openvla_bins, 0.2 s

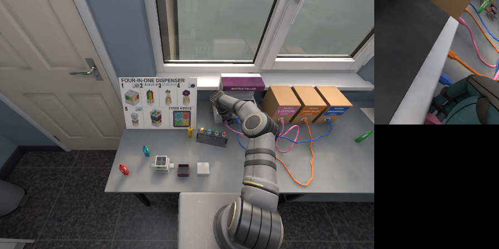R 228 -18 933, -14 48 87, 96 27 1, 9, tips 10 30 103, 21 51 106, 4 51 105. Base. Head 0 52. Camera 773, 0 -62 -79

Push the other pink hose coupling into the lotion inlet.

128 128 128 128 128 128 0 127 117 132 129 136 130 128 135 130 128 128 128 128 128
